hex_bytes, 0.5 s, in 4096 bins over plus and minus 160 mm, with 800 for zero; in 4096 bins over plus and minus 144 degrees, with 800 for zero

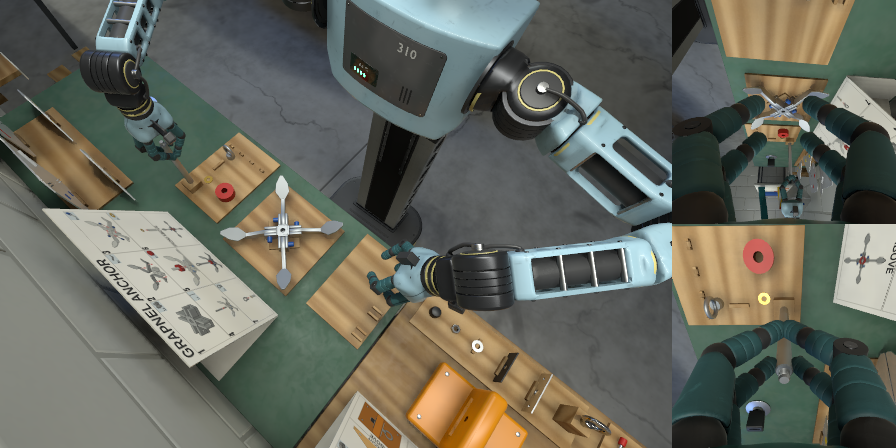R -363 655 452, 0 100 0, -65 0 -76, 0, tips 19 -5 129, 19 5 130, -19 13 131, -19 -13 130. L 111 604 157, -38 89 27, -58 0 -81, 30, tips 18 23 131, 19 -23 131, -19 -24 131, -19 23 131. Base. Camera 843, 3 92 38, 100 -3 0

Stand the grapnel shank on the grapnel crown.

83C7F15C88018027F2FFF8008008008008008008008008008008008007FC800801800800800BBF800800800800800800800800800800800800800800800
